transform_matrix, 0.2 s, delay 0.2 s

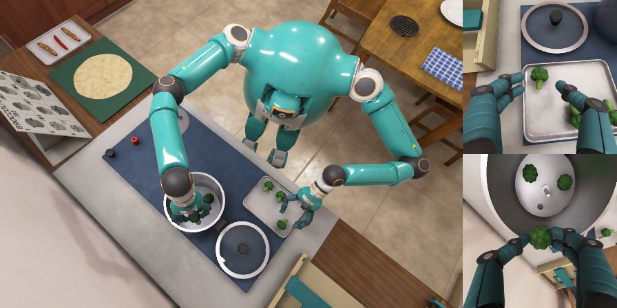R 632 -158 226, 13 12 -98, -69 72 0, 33, tips 0 -25 145, 12 25 146, -12 26 146. L 497 159 83, 57 -28 -77, -47 -88 -2, 50, tips 0 34 146, 12 -33 147, -12 -33 146. Base. Camera 731 -32 1028, -39 -10 -92, -33 94 4
right matrix: -0.709 -0.694 0.125 0.632 -0.683 0.720 0.125 -0.158 -0.177 0.003 -0.984 0.226; gripper: 0.033; thumb: 0.000 -0.025 0.145; index: 0.012 0.025 0.146; middle: -0.012 0.026 0.146
left matrix: 0.674 -0.467 0.573 0.497 -0.371 -0.884 -0.284 0.159 0.639 -0.021 -0.769 0.083; gripper: 0.050; thumb: 0.000 0.034 0.146; index: 0.012 -0.033 0.147; middle: -0.012 -0.033 0.146
base: 0.000 0.000 0.000

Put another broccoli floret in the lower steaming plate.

right matrix: -0.847 -0.516 0.130 0.634 -0.510 0.857 0.078 -0.159 -0.152 0.000 -0.988 0.151; gripper: 0.019; thumb: 0.000 -0.017 0.143; index: 0.012 0.019 0.145; middle: -0.012 0.019 0.144
left matrix: 0.673 -0.468 0.573 0.497 -0.372 -0.884 -0.284 0.159 0.639 -0.022 -0.769 0.082; gripper: 0.051; index: 0.012 -0.034 0.147
